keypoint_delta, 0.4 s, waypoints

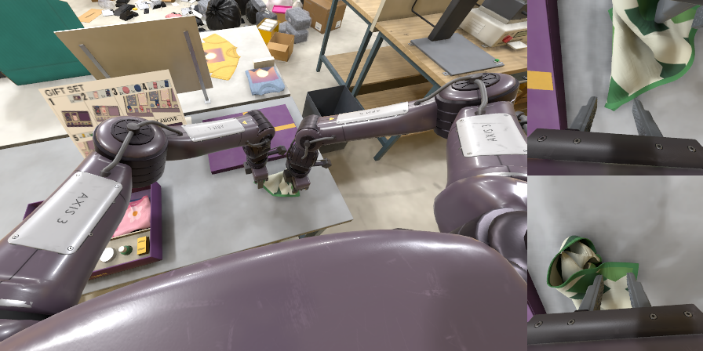R 111 667 337, -1 100 4, 23 4 -97, 34. L -22 669 366, 0 100 0, 26 0 -97, 53. Base. Head -14 60. Camera 693, 0 87 50, 100 0 0

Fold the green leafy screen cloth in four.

R500506500500500501500500501 L500506501500500499499501499 B500500500 E497499
